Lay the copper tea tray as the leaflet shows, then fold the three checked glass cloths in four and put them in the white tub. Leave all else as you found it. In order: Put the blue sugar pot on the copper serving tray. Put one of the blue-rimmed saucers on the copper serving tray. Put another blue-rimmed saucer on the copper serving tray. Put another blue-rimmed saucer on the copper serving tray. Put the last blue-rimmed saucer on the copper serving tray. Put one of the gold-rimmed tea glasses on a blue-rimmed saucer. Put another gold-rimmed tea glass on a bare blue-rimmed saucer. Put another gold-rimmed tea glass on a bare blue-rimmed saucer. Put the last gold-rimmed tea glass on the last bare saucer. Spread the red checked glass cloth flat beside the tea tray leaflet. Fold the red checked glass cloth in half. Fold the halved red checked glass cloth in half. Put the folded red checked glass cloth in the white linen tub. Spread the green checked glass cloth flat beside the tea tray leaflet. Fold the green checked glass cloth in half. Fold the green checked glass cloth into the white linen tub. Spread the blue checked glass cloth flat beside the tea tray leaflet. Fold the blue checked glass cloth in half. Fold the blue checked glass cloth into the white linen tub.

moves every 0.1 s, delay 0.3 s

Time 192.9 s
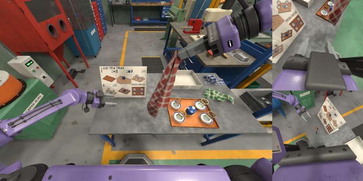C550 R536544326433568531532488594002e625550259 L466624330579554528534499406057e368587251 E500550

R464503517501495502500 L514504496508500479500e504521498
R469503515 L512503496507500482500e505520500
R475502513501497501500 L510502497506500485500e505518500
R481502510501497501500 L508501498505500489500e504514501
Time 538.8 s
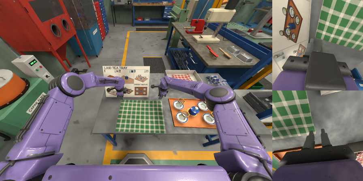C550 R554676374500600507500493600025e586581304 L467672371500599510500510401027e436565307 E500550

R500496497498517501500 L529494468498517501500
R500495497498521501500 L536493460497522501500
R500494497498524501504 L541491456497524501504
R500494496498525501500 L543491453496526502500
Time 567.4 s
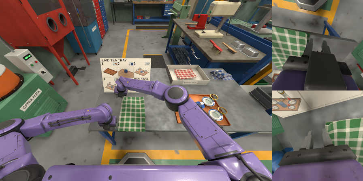C550 R464659363476595519597524499033e542582305 L459661300501600500400501500033e380596273 E500550

R500466499e502468501 L500466499e500469501
R500469500e501471500 L500470500e500472501
R500474500e501474500 L500473500e501475501
R501477500e500477500 L500477500e501477500
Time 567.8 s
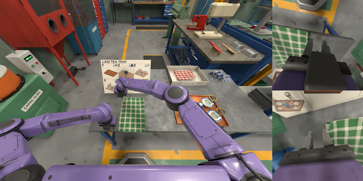C550 R464659363476595519597524499033e542581305 L459660300501600500400501500033e380596273 E500550

R500477500e500476500 L500477500e501476500
R501480500e499478500 L500480500e501477500
Re499484499 Le501483500
R500493500
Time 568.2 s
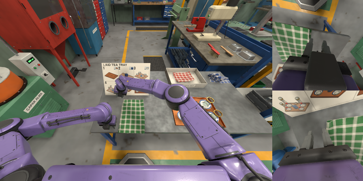C550 R464657363476595519597524499033e542580306 L459659300501600500400501500033e379595273 E500550

hold
hold
hold
hold
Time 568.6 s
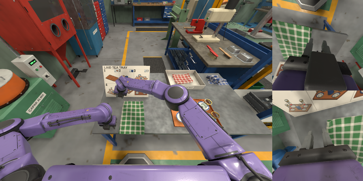C550 R464659363476595519597524499033e542581306 L458660300501600500400501500033e379596273 E500550

R504499497500499499503 L501499501501499500503
R510500493500497498505 L502500503502496499504
R519501486500495496500 L503501507504492498500
R528501480501492495500 L505502510506488497500
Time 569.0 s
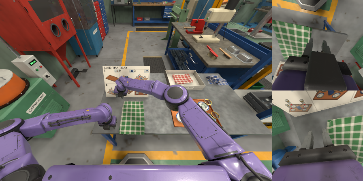C550 R464659363476595519597524499033e542581305 L459661300501600500400501500033e380596273 E500550

R537501472501489493500 L506503514508485496500
R545501467501487491504 L507503516510482495504
R549502464501486490500 L507503518511480494500
R551502462501486489500 L507503519512478494500e499507495
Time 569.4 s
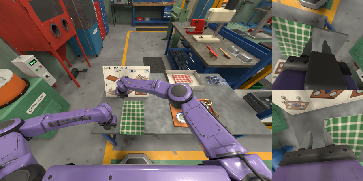C550 R468659360478596518598521503038e547579307 L459661302502600503400502494037e380596272 E500550

R551502462501485489500 L507503519512478493500
R550502462501485489503 L507503518512478493504
R547503463502484489500 L507503516511480493500
R542504464504483490500 L508503513511481492500
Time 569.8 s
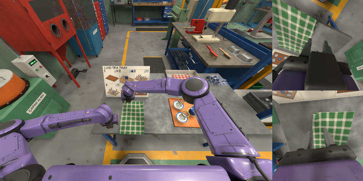C550 R482660350485597518598512517042e559571308 L461662307505599514403509476041e379597272 E500550

R535505465506482491500 L508504509510483492500
R528506466509481492500 L508505505510484491500
R522506466510480493500 L507505502510486491500
R519507467512479493504 L507506499509487490504
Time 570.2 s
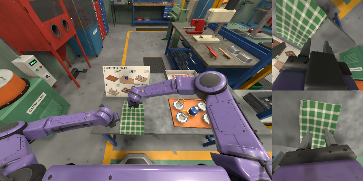C550 R494661341491598518595503530045e568564307 L463663312507596526411518459045e380600271 E500550

R517507468512479494500 L507505499509487490500
R516507468512478494500 L507505498509488490500e498511488
R515507469512479494500 L508505498509488490500
R515508468512478494500 L507505498509488490500
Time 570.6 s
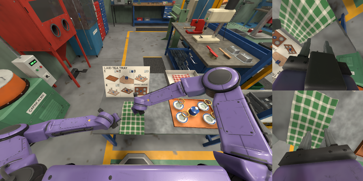C550 R504663330495596527586490550048e572558305 L465665313511592538422532446049e380602269 E500550

R515507468513479494500 L507505499509487490500
R515507468513479494504 L507505499510487490503
R515507469513479495500 L507505498510487490500
R514507470513479495500 L507506497509488490500
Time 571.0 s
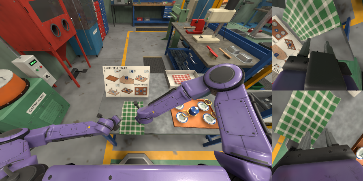C550 R508665321494592538572478566049e571555304 L468667313515586548433545441049e379605266 E500550

R511507472512479494500 L506506495509489490500
R508508475513480493500 L507506494508490490500
R504508480512482492500 L513505490507492490500e507498516
R502508485512484492500 L511506488505493491503e512479540
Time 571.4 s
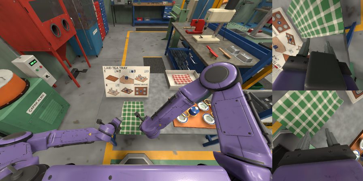C550 R513667311489587549554464576053e567553304 L470668313516580559446557437052e380609264 E500550

R500507489512486491503 L507507488505494492500e520457565
R499508492512486490500 L503509487504494492500e536443580
R498510492513485489500e453517496 L494510489505493493500e549437583
R497510492515485488500e457523496 L489511489506493494500e550452566
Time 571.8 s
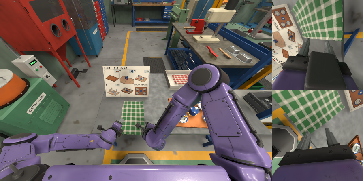C550 R515670305485581557536451579053e557555305 L473670310518573566459567438055e382610266 E500550

R496511492515484488500e462528496 L488510490507493494500e544473544
R496510491516484488500e465530495 L492510488507493493500e536494527
R495511491516484488500e467531493 L498510485506493492500e532507518
R495512491516485489500e469535492 L500511484507494492500e528516513
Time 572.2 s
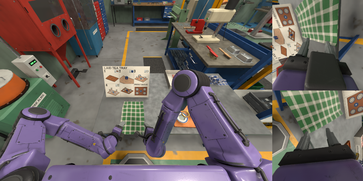C550 R515672302484574565518437576056e544559304 L474673306520568571469573439055e393594289 E500550

R496514492516486490500e477540494 L502513485507495492500e527522508
R496516494516489493500e487544496 L502515487508496493500e526525505
R497516496515492495500e495545498 L502516489508497494500e523525503
R498515497512495498500e500540498 L502515492507498496500e520522501
